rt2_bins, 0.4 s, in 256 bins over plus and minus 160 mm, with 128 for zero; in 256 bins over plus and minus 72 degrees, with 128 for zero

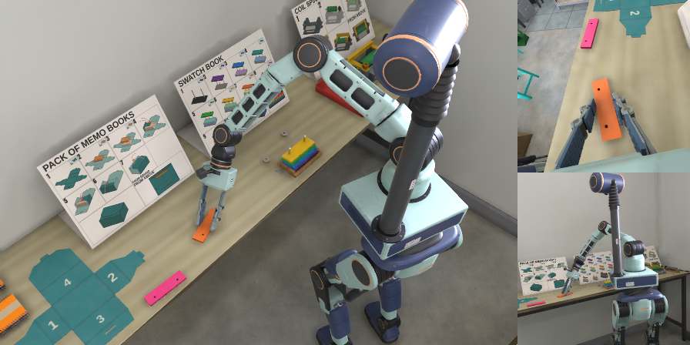R 288 510 27, -36 46 -81, 78 62 1, 37. Base. Camera -588 758 1292, 59 -29 -76, -45 -89 -1

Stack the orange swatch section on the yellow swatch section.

0 128 126 141 127 120 134 207 128 128 128
